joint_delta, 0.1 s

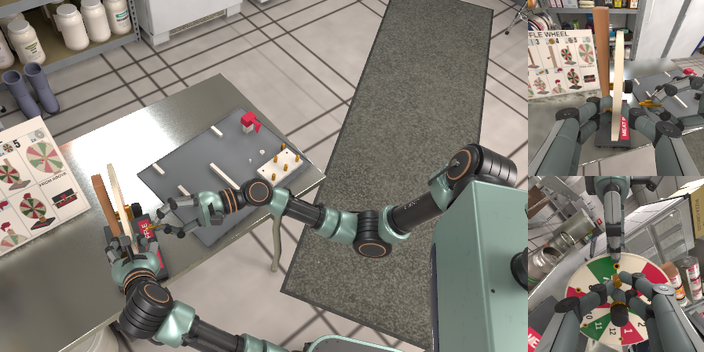R joints 18 -1 91 64 -39 -29, 700 -99 255, 82 57 -1, 29 -41 86, 0, tips 0 -9 145, 12 11 147, -12 1 143. L joints 48 -13 65 34 -71 42, 742 -34 273, 50 -71 -50, -82 -57 -1, 7, tips 0 13 145, 12 -11 146, -12 -11 146. Torso joints 762. Base. Camera 438 333 1127, 6 -58 -81, -98 -20 8

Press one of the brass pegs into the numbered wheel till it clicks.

R508494489499502496501t500510496i500486494m500498499 L500500501501499500493t500487495i500508497m500509496
